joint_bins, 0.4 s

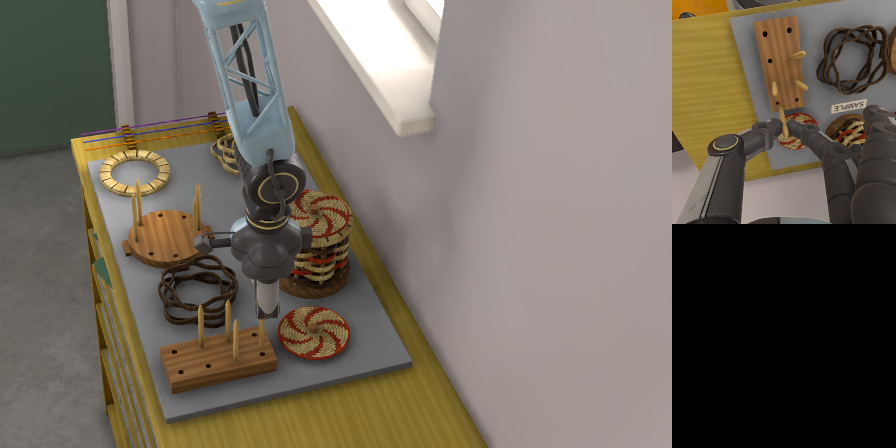R joints 29 60 10 110 -16 12 -80, 613 -181 157, 3 9 -100, 31 95 10, 1, tips 0 -13 175, 30 108 170, 0 12 177, -30 108 170. Torso joints 856. Base. Camera 119 -1235 1315, 38 66 -65, 89 -45 7

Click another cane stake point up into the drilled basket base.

107 103 129 152 135 126 146 0 128 128 128 128 121 131 128 128 128 128 123 131 128 128 128 128
